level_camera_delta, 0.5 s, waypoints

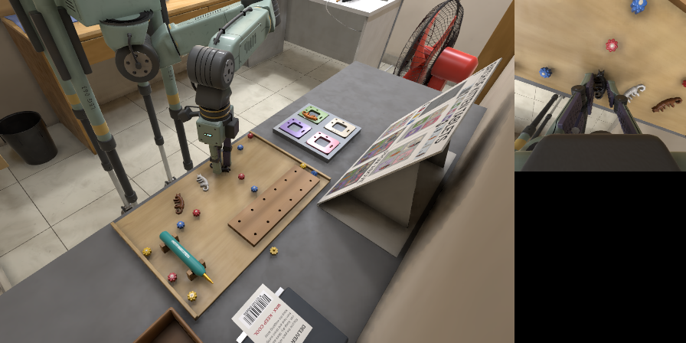R -76 490 493, 0 100 0, -30 0 -95, 22. Base. Camera 520, 2 72 69, 100 -3 0

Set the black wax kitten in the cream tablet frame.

R657458576501523500490
